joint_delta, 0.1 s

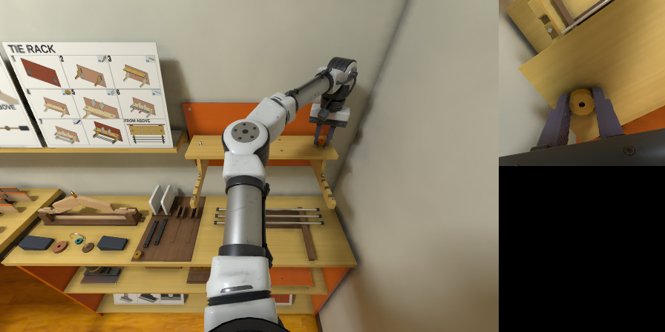R joints -7 106 85 57 -101 -102 -32, 833 -250 373, 1 -1 -100, 34 94 -1, 27. Torso joints 685. Base. Head 0 39. Camera 256 0 732, 78 0 -63, 0 -100 0

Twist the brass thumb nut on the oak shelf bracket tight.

R501488477500522484818491
